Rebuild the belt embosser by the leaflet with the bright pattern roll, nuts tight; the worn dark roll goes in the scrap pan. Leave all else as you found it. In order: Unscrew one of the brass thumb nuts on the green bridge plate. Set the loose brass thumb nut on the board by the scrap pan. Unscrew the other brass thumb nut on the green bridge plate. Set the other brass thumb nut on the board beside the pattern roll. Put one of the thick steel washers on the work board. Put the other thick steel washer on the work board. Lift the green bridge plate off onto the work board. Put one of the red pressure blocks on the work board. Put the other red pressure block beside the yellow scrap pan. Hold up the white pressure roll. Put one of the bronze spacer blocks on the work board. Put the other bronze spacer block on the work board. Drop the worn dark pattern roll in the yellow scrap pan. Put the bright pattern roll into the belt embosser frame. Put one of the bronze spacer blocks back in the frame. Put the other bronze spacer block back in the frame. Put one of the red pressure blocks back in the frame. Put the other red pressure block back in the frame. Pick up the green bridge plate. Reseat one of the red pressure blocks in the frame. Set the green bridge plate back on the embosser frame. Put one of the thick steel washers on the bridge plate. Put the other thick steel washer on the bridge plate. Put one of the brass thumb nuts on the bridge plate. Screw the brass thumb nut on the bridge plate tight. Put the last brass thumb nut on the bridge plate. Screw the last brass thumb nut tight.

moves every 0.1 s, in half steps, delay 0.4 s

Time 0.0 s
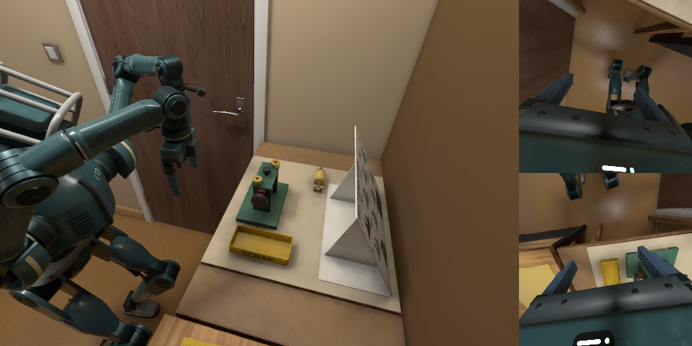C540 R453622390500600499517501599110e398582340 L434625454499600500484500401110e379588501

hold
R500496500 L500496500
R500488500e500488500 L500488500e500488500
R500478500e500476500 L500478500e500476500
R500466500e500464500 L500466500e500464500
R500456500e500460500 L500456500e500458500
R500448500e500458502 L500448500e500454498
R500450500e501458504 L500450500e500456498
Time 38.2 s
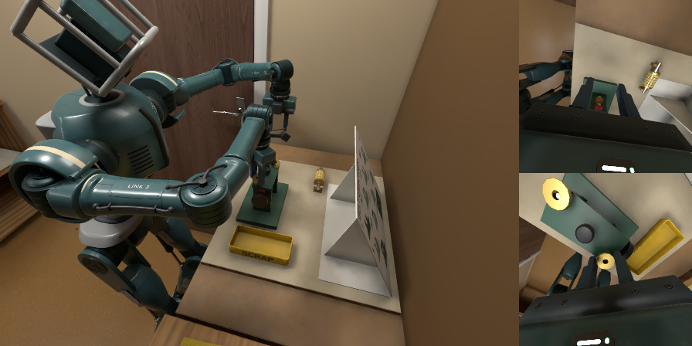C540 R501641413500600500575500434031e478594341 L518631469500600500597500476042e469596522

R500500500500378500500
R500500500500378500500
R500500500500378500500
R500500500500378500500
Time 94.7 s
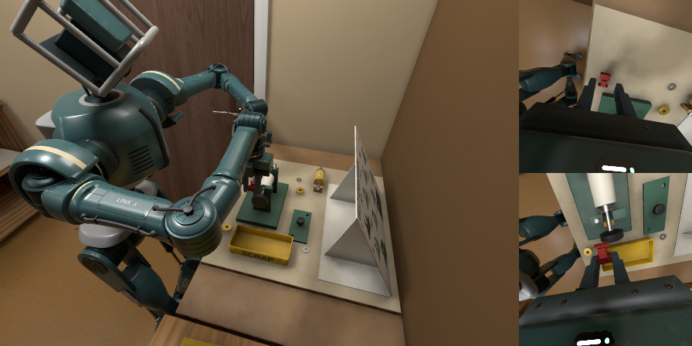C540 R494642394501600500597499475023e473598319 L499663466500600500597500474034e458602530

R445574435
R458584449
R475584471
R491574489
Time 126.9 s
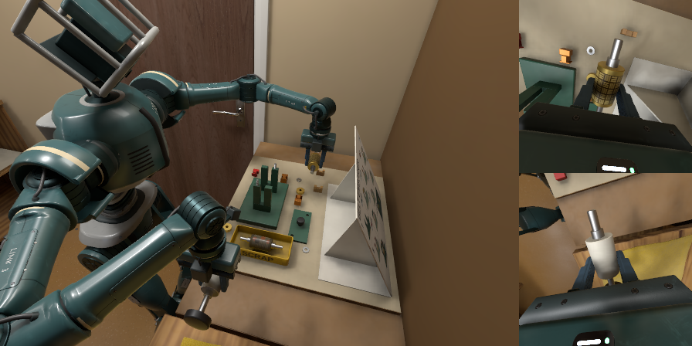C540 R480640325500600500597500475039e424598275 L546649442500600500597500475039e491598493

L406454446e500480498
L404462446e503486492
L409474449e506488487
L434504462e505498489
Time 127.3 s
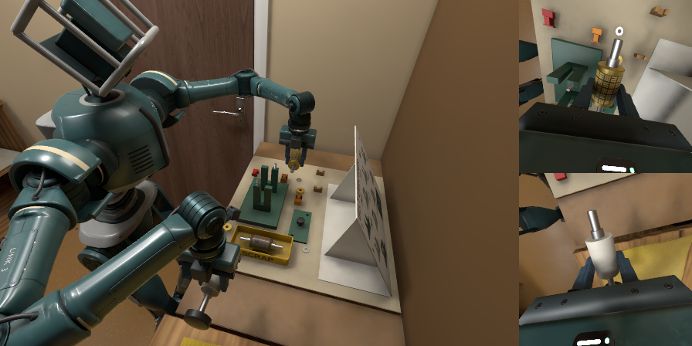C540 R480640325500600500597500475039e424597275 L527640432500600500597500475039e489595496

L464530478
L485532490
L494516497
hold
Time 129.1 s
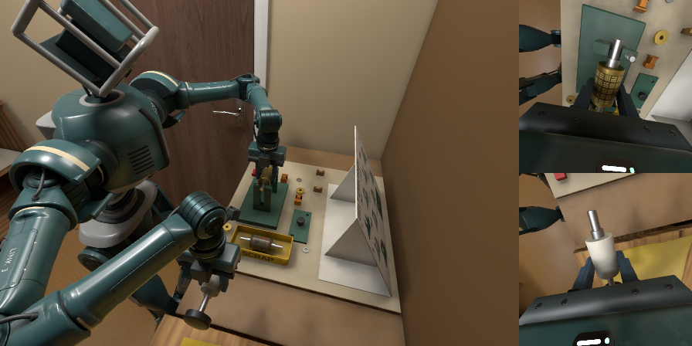C540 R480640325500600500597500475039e424598275 L507650420500600499597500475039e490599494

L500540500
L500554500
L500554500
L500552500
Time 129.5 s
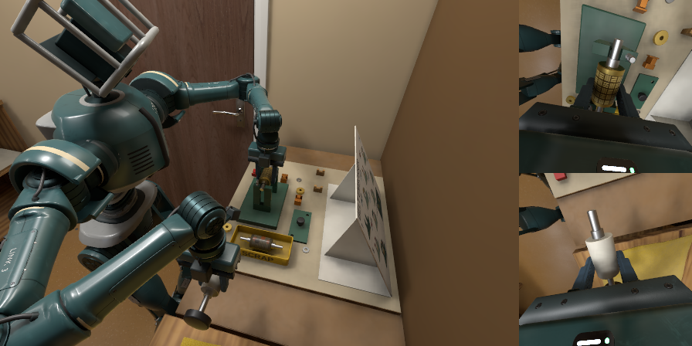C540 R480640325500600500597500475039e424598275 L507652420500600499597500475039e490600494

L500544500
L500528500
L500512500500500498514
L500506500
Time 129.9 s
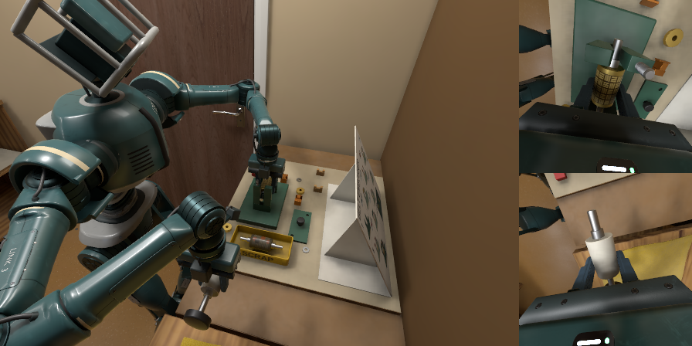C540 R480640325500600500597500475039e424598275 L507664420499600499597500475039e490606494

hold
hold
L498496500
L498474500
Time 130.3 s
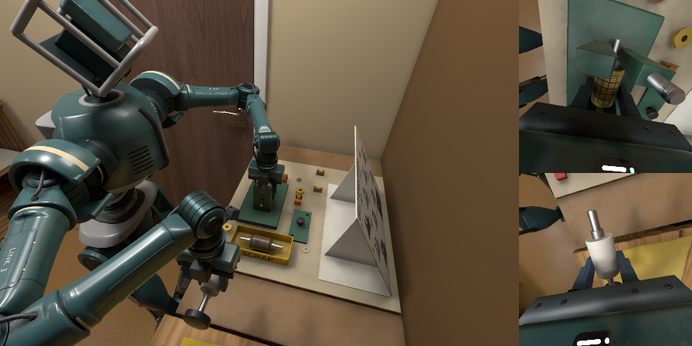C540 R480640325500600500597500475039e424598275 L507668420500600499597499475053e490608494

L500446500
L500416502
L501396506500500502481
Re500500498 L512394522e496444514
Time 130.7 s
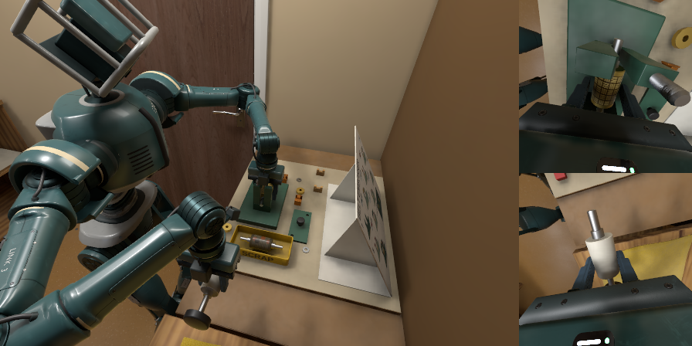C540 R480640325500600500597500475039e424598275 L507666420500600500597500475053e490607494

L523408543
L536444571500500500500
L546480590
L552510601
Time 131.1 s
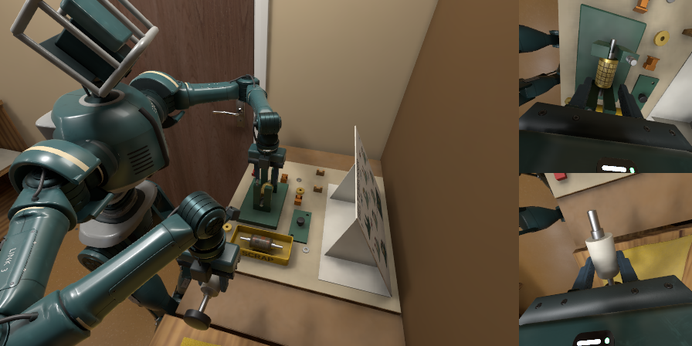C540 R480640325500600500597500475039e424598275 L508646422500600499597500475039e490597495

L553526599
L548548590
L541566575
L530588554
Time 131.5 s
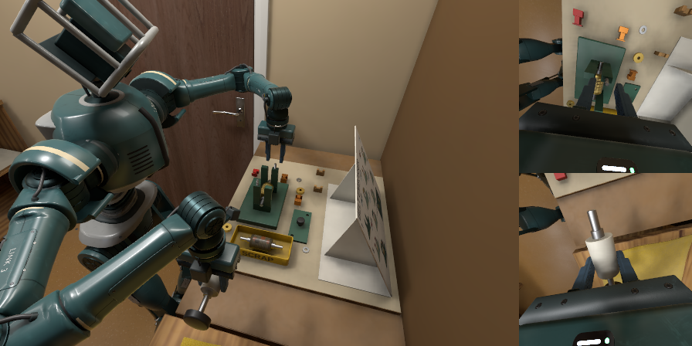C540 R480640325500600500597500475039e424598275 L517640439500600499597500474034e483595506

L518598532
L507584513
L502560504
L500532500500502498500
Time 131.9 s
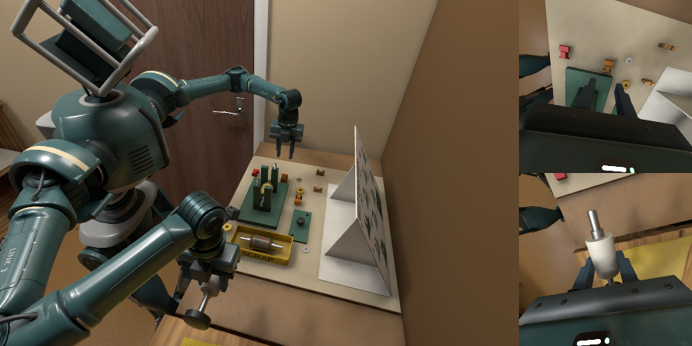C540 R480640325500600500597500475039e424598275 L526653455500600499597500474034e478601513

L500516500
hold
L500502500
hold
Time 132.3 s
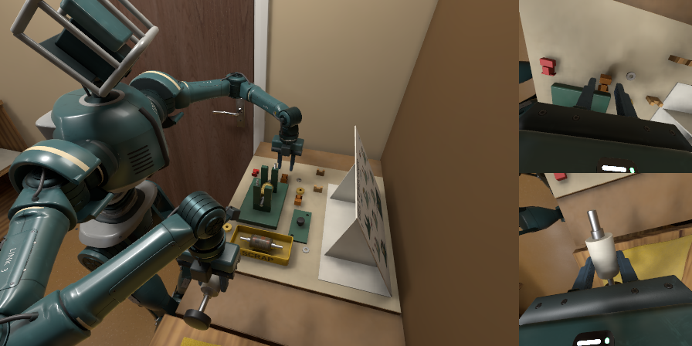C540 R480640325500600500597500475039e424598275 L527667457500600499597500474034e477606514

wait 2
L500516498500498500500
L500534498
L500542500
L502536502
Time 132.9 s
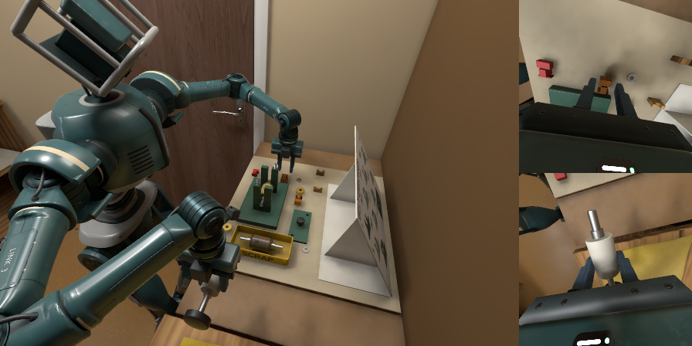C540 R480640325500600500597500475039e424598275 L527668457500600500596500474034e477606514

L500524500
L500512500
hold
hold
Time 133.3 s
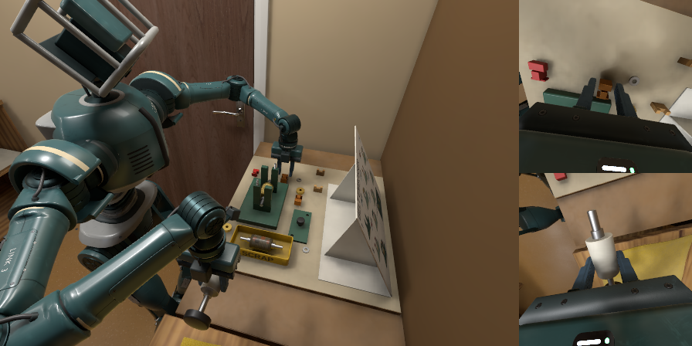C540 R480640325500600500597500475039e424598275 L527674457500600500597500474034e477609513

L500500500500500500481
hold
hold
hold
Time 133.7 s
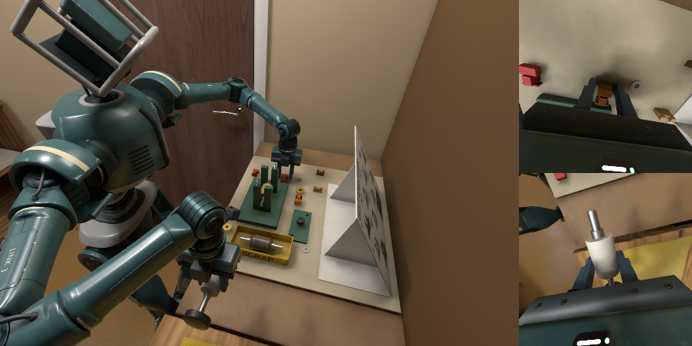C540 R480640325500600500597500475039e424598275 L527677457500600499597500474034e477609513

L500496500
L500478500e502482502
L498454498500500500490e499476506
L495426493e499472506
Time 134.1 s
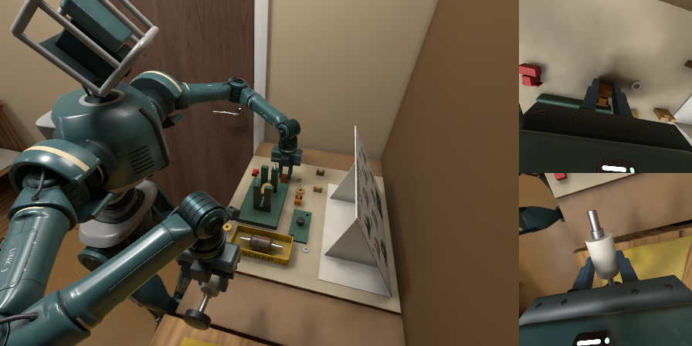C540 R480640325500600500597500475039e424598275 L527677457500600499597500475023e477609513

L489408489
L482404480
L475408471
L468414462
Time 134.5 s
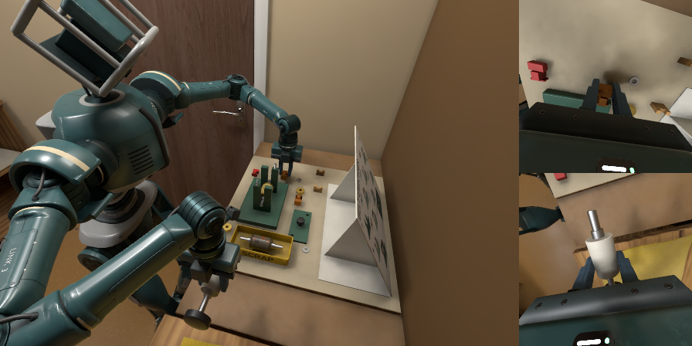C540 R480640325500600500597500475039e424598275 L527668456500600500597499474023e477605513

L463418455
L458424449
L458434449
L467468460
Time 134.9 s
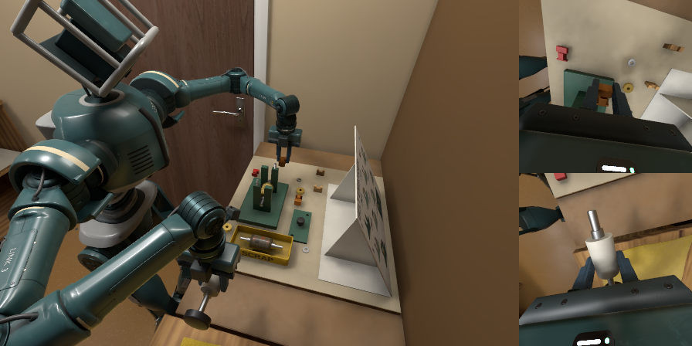C540 R480640325500600500597500475039e424598275 L522649451501600500597499475023e479599513

L479504475
L490516487
L495508493
hold
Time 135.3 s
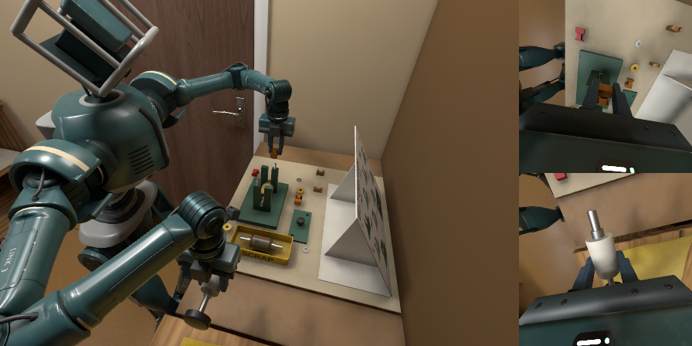C540 R480640325500600500597500475039e424598275 L514636441501600500597499475023e482594508

hold
hold
hold
hold
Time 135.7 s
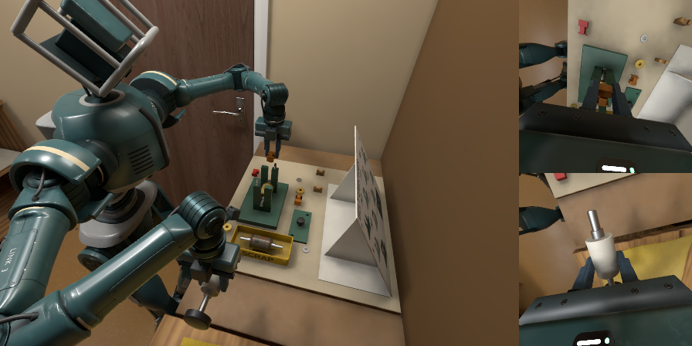C540 R480640325500600500597500475039e424598275 L512638439500600500597500475023e483595507

L500522500
L500544500e498512504
L500546502
L500530502
L498516500
hold
